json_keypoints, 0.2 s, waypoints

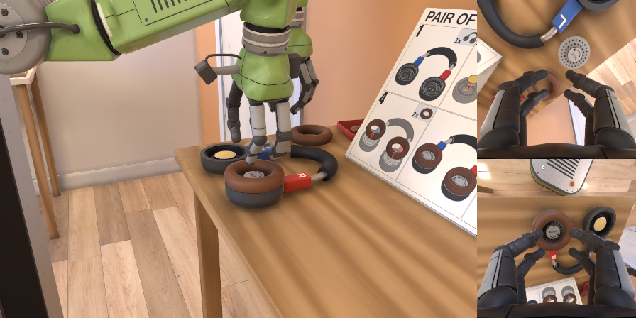R 420 -95 95, -10 24 -97, -38 89 26, 40, tips 19 -28 147, 18 28 147, -18 28 147, -18 -28 146. L 485 154 87, 1 1 -100, -91 41 0, 26, tips 18 21 147, 18 -21 147, -18 -21 146, -18 21 147. Base. Camera 426 -704 317, -5 93 -38, 100 4 -3
{"right": {"points": [432.3, -123.9, 210.6, 431.8, -122.2, 86.9, 409.0, -68.5, 102.4], "thumb": [18.5, -28.1, 146.8], "index": [18.4, 28.2, 146.6], "middle": [-18.4, 28.1, 147.0], "ring": [-18.4, -28.0, 146.5]}, "left": {"points": [483.9, 152.7, 207.1, 463.5, 163.4, 87.1, 505.8, 144.3, 87.2], "thumb": [18.4, 21.0, 146.8], "index": [18.4, -21.3, 146.5], "middle": [-18.4, -20.9, 146.4], "ring": [-18.4, 21.1, 146.7]}, "base": [0.0, 0.0, 0.000]}

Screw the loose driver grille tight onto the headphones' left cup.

{"right": {"points": [431.5, -122.6, 211.3, 431.9, -123.0, 87.4, 408.7, -68.2, 102.3], "thumb": [18.5, -28.7, 146.7], "index": [18.4, 28.7, 146.4], "middle": [-18.4, 28.6, 147.0], "ring": [-18.4, -28.5, 146.3]}, "left": {"points": [452.8, 143.7, 203.5, 431.1, 150.2, 83.4, 475.6, 137.6, 83.6], "thumb": [18.4, 21.0, 146.9], "index": [18.4, -21.0, 146.6], "middle": [-18.4, -21.1, 146.7], "ring": [-18.4, 21.4, 146.8]}, "base": [0.1, -0.2, 0.000]}
